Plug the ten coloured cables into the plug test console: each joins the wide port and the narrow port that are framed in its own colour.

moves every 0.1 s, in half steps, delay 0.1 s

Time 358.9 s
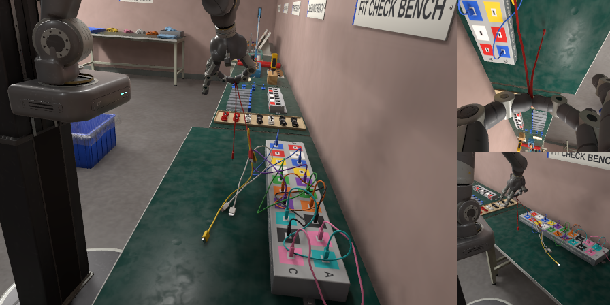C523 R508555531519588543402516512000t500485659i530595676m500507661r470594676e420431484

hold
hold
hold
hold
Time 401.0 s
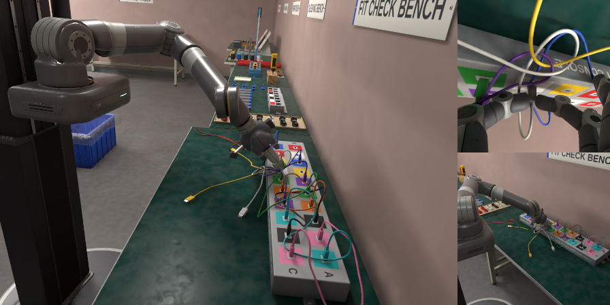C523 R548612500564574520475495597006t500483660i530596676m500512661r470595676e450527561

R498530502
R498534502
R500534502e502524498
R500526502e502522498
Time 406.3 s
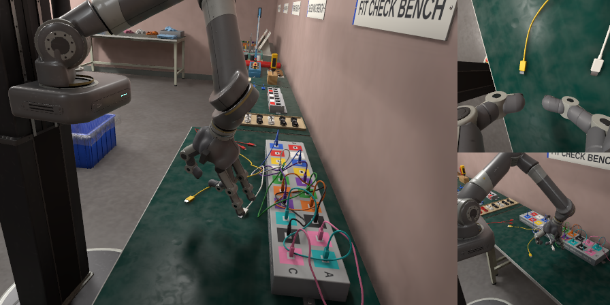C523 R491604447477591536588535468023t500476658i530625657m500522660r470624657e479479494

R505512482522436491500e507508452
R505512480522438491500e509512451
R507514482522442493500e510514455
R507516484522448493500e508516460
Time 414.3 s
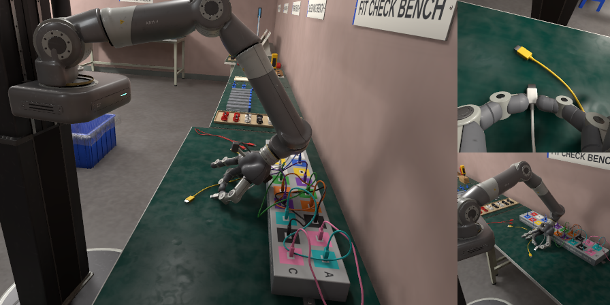C523 R502627472429571501493492599009t500481658i530619662m500514659r470622660e489504492

Ri500492506r500492506
R500496498t500506497i500492505m500491496r500492506
R500472500i500494504m500490495
R504444506498500498500t500507497i500498501m500489495r500492506
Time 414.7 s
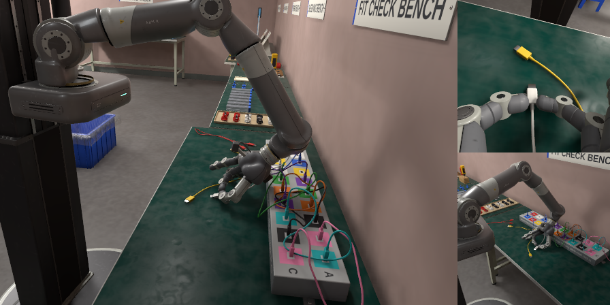C523 R502626472429571501493491599009t500481658i530610668m500514660r470617663e489503492

R515418521499500488500t500508496i500499500m500488494r500494504
R524404535499502478500i500498501r500494504e455396526
R535404550500504466500t500509495i500495503m500487493r500494504e438384535
R541412560500506456500i500492504r500493504
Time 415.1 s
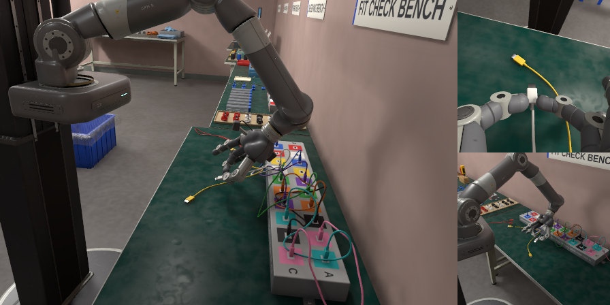C523 R507608478439579502493493599009t500481658i530606671m500513660r470608670e479479497

R548420568499506452500r500494503
R550428571501506450500i500494503m500486492
R554438573501506448500t500511494i500496502m500484491r500495502
R556446575501506448500m500483490r500495502
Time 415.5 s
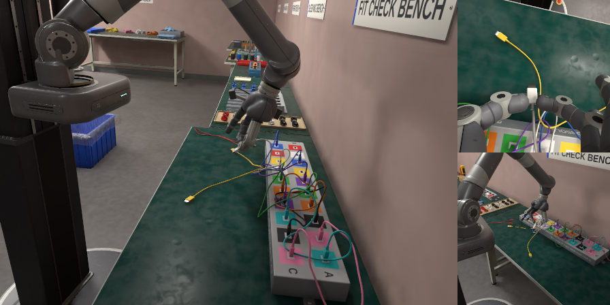C523 R517593491468595504495495600009t500481658i530599674m500513660r470601673e465462501

R558454579503508446500t500512493i500499500m500482489r500497501e425446524
R562462579503508446500t500513493i500502499m500481489r500500501
R566472579503506446500i500503498r500503499
R570484578503506446500t500514492i500504498m500480488
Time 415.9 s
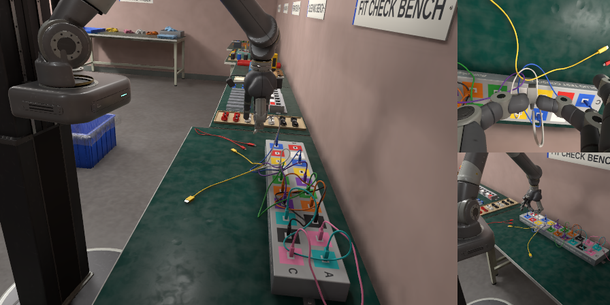C523 R531582509509599506499494600009t500481658i530596675m500513660r470597675e449450506

R574504574503506446500m500479487
R580524572503506450500t500514491m500478486
R581552560504504462500
R581576546503502474500t500515490i500499501m500477485r500499500
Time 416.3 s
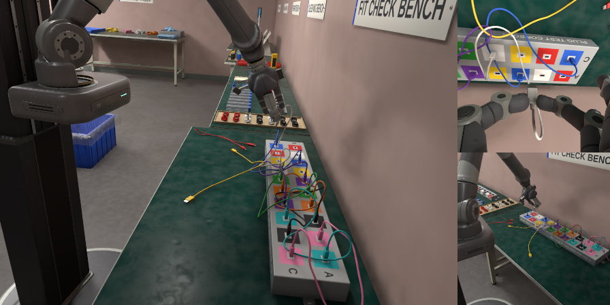C523 R550583527549587506502492600008t500482659i530600673m500513660r470600674e450454515

R572590528
R559594517t500516490i500498501m500476484r500498501
R544582508
R532564500500498498500t500517489i500497501m500475483r500498501
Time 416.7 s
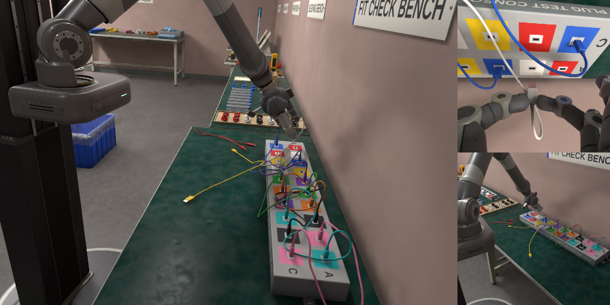C523 R564599533556583506502491600008t500482659i530599674m500513660r470599674e462467519

R514538501
R504514498i500497501m500474483r500497501
Rt500517490i500498501m500475484
Rt500513492i500496502m500480488r500495502
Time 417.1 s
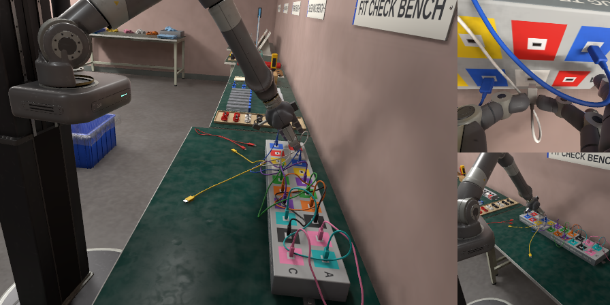C523 R568608533557582507501491600008t500482659i530596675m500513660r470596676e468474518

Rt500510494i500495503m500485492r500495502
Rt500510495i500497502m500486493r500497501
Ri500499500r500501500
Ri500501499m500486492
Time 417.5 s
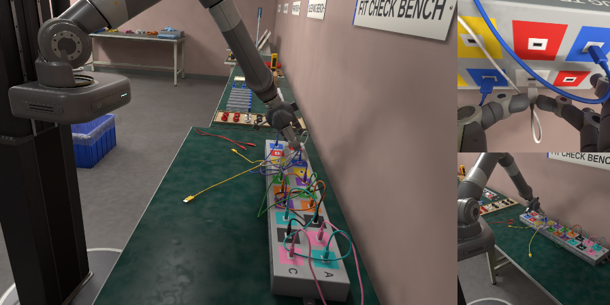C523 R568608533557582507501491600008t500482659i530592677m500513661r470592677e468474518

hold
R498500498
hold
R500500500
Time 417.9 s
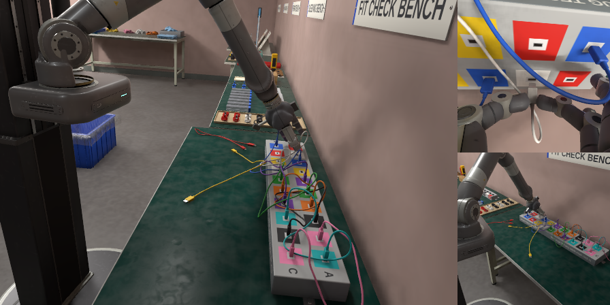C523 R568608533557582507501491600008t500482659i530593677m500513661r470594677e468474518

hold
R500506500498504502500
R500508502496506504500
R500506506496504502500t500510494i500501500m500484491r500501499
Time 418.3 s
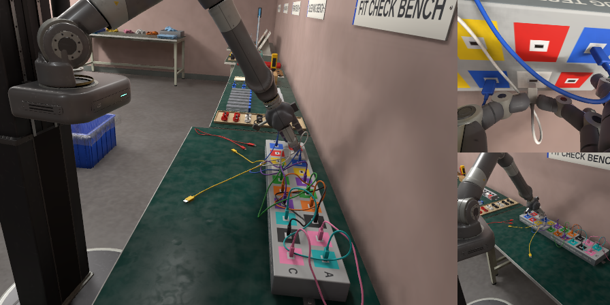C523 R568609533556583505503492600008t500482659i530593677m500513661r470594677e468475520

R500504502m500485492
R500506498
R500506498
R500506500
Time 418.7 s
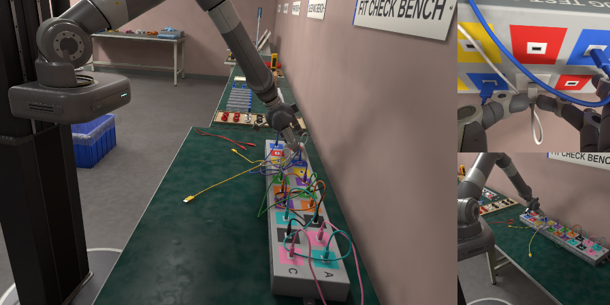C523 R568610533555583503505493600008t500482659i530595676m500513661r470595676e467477524

R500506500t500511493m500483490
R500506500t500513492m500480488
Rt500515491m500478486
Rt500516490m500476484
Rt500518489m500473482
Rt500520486m500470478
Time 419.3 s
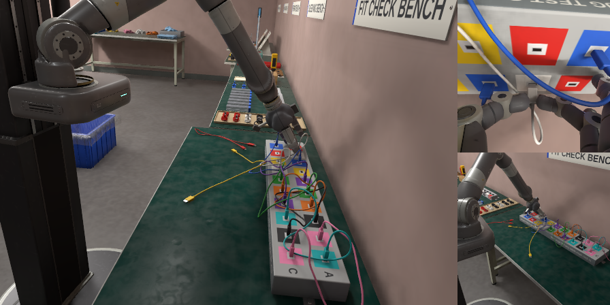C523 R568611533555583504504493600008t500482659i530595676m500514661r470595676e468477523

R498508502498500498500t500523483m500466473
R498514502498500496500t500524483m500465472
R496524500504496494500
R496528500510492493500e542502422
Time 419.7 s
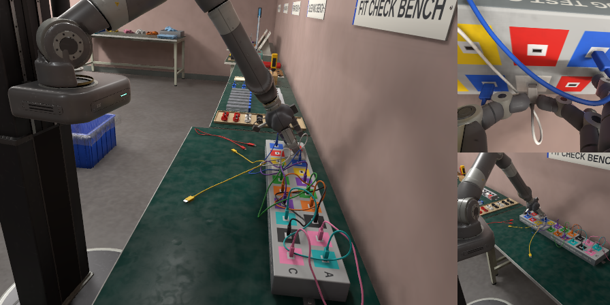C523 R568611533556583503504493600008t500482659i530595676m500514661r470595676e468477524

R496530502512492495500e543506414
R498532506510492499500e538516424
R498532508506492500500e531520444
R498530508504494500500e522520467
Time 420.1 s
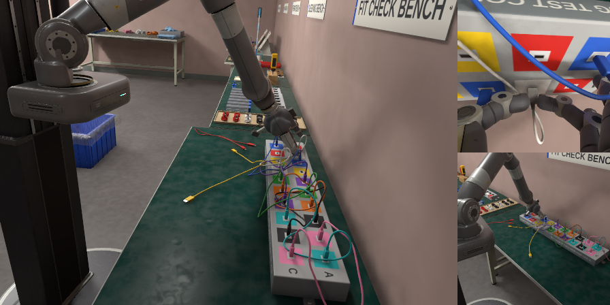C523 R568613533559580513499484599008t500483658i530596675m500515662r470595676e475477505

R498530508e515520485
Re510518497
R498520508
R498510508
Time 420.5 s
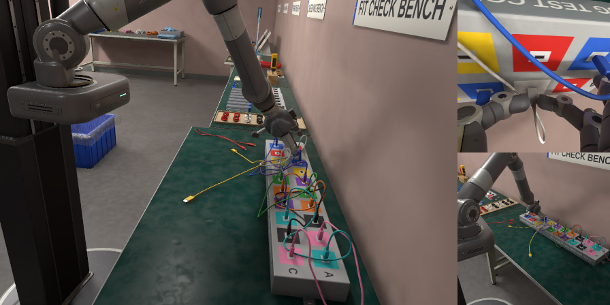C523 R568613533559579515498483598008t500483658i530596675m500515662r470595676e476477502

R498508508
R498508508
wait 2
R498506506t500521486i500501500m500466473r500502499
R500502502t500512492i500512494m500479485r500512494
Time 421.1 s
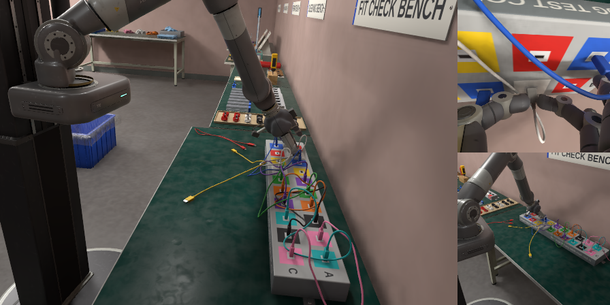C523 R568613533559580515498483599008t500483658i530597675m500514662r470595676e476476503

R500502500t500499498i500517490m500498495r500519490
R498496498t500493500i500516490m500507498r500523486
R483478491t500493500i500518486m500509498r500519487
R469458476i500518485m500509500r500513490
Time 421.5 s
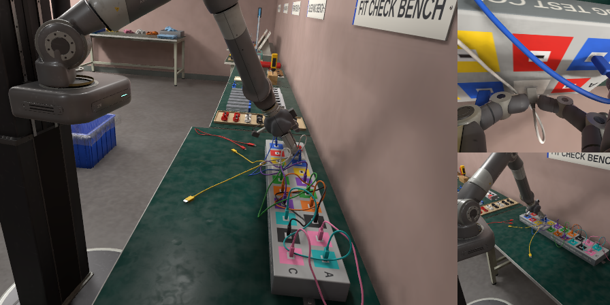C523 R567611533559580515497483599016t500479658i530615664m500518660r470618663e474474501

R461442452t500497500i500511491m500504500
R456436430t500499500i500504497
R454436422494498504500m500499500
R452440426489496511500
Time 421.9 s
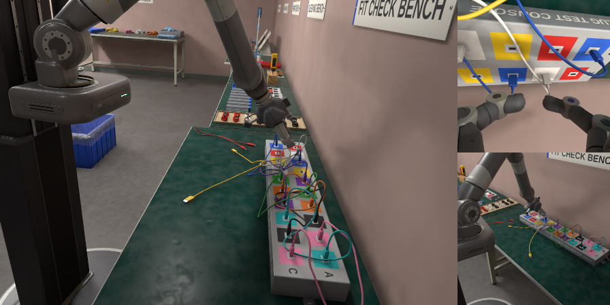C523 R558599521559580515497484599023t500476658i530626655m500523660r470624658e468463493

R457460452483492515500i500499501
R467482478477490519500
R472490491475490519500
R472488493475490519500e468494578
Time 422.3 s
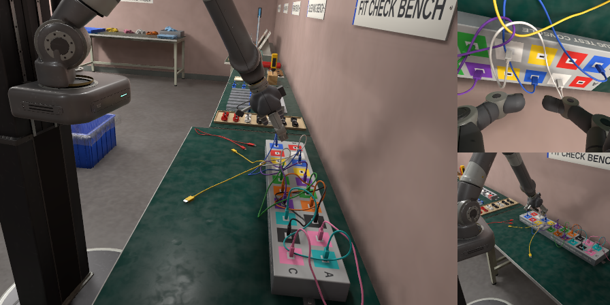C523 R549592512549587507491497600023t500476658i530625657m500522660r470624658e457453496

R457496484469486528500e474502569
R441506475460480538500e482512569
R432514470458478544500e493520560
R428522466460478546500
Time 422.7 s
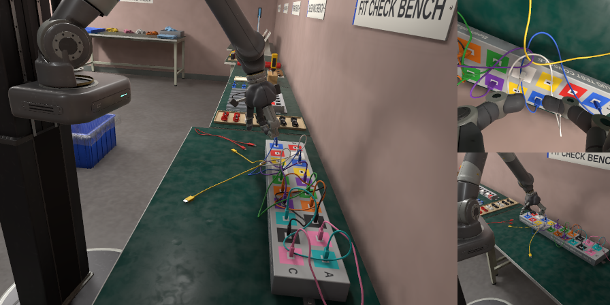C523 R538592508528596489475518595023t500476658i530625657m500522660r470624658e451453511

R428530460464476548500
R428534456469476550500
R425538454473478552500
R425540452475480553500
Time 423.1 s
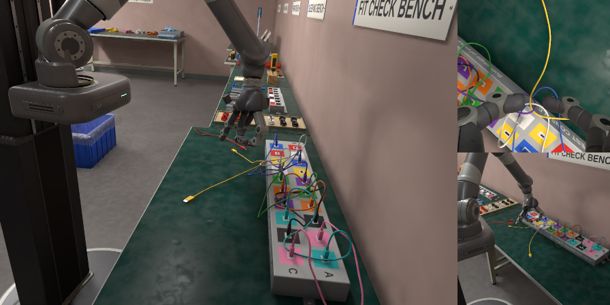C523 R521598498497595468450526582023t500476658i530625657m500522660r470624658e455459518

R427542450479480553500
R427544448481482553500e547566520
R427546446483484555500e549576517
R429546446487484555500e550580507
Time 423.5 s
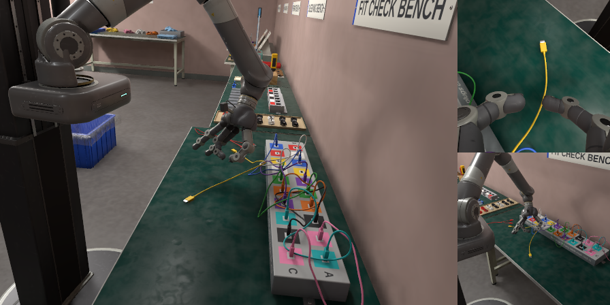C523 R503607486467581451430514570023t500476658i530625657m500522660r470624658e464471521

R433546447491486555500e550582501
R439544449493490550500e548586497
R452544460494494536500
R467540474497498520500
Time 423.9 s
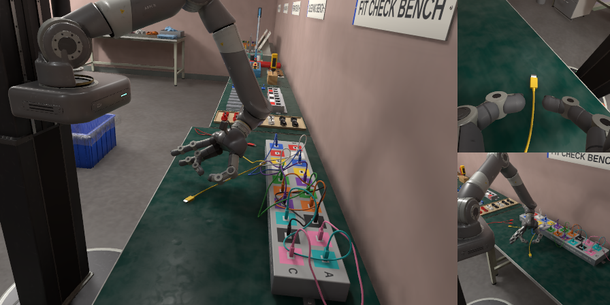C523 R489617475444560442423488562023t500476658i530625657m500522660r470624658e475489522

R483524487498498508500
R494508494500500502500
hold
R500500500
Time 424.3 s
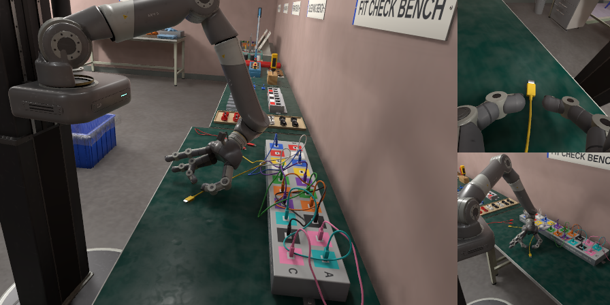C523 R485621472441556441423484562023t500476658i530625657m500522660r470624658e479497521

hold
R494504494
R485508485
R483514481500502498500
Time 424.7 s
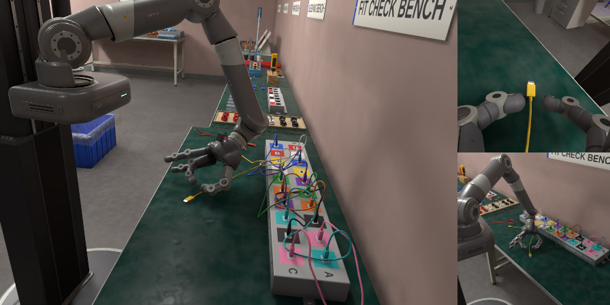C523 R484622471441556441423484562023t500476658i530625657m500522660r470624658e479497521

R485518483502504498500
R489518489
R494518492
R498516496
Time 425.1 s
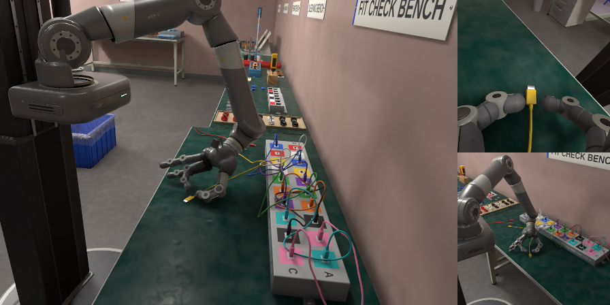C523 R481626468441557443424484563023t500476658i530625657m500522660r470624658e480499519

R498512500
R500506500
hold
hold
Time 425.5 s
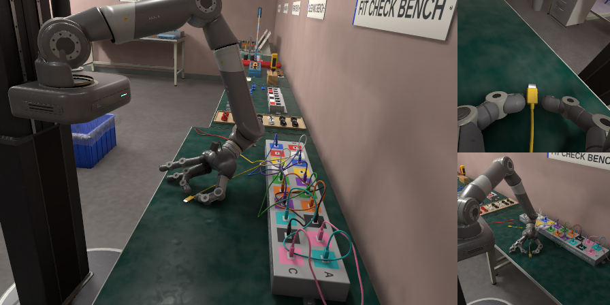C523 R481628468441557443424485563022t500476658i530625657m500522660r470624658e481500519

Rt500502500m500498500
Rt500505500m500495500
hold
Rm500495500
Rt500504500m500495500
Rm500495500
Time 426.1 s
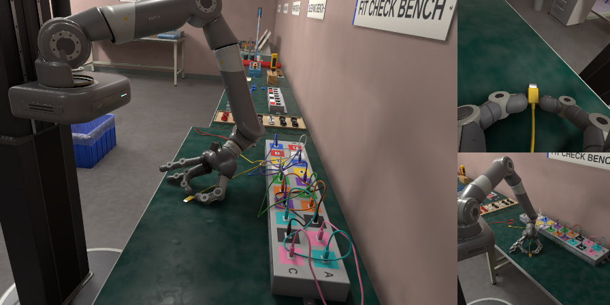C523 R481628467441557443424485563014t500480658i530625657m500517660r470624658e481500519

Rt500504500m500495500
Rt500504500m500499500
Rt500501499i500499501m500498499r500500499
Rt500502498i500495504m500495497r500498502
